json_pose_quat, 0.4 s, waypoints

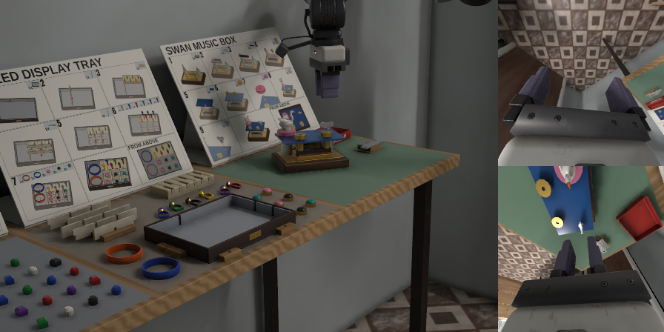R 391 -601 162, 1 0 -100, -93 -36 0, 24. L 497 -47 232, 0 0 -100, 0 -100 0, 94. Base. Camera 1998 -544 479, -95 -14 -29, -14 99 -3
{"right": {"position": [0.391, -0.601, 0.162], "rotation": [0.000, -0.823, 0.567, -0.003], "gripper": 0.024}, "left": {"position": [0.497, -0.047, 0.232], "rotation": [0.000, -1.000, 0.000, 0.000], "gripper": 0.094}, "base": [0.000, 0.000, 0.000]}

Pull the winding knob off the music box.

{"right": {"position": [0.390, -0.601, 0.091], "rotation": [0.001, -0.829, 0.560, -0.001]}, "left": {"position": [0.497, -0.048, 0.232]}}
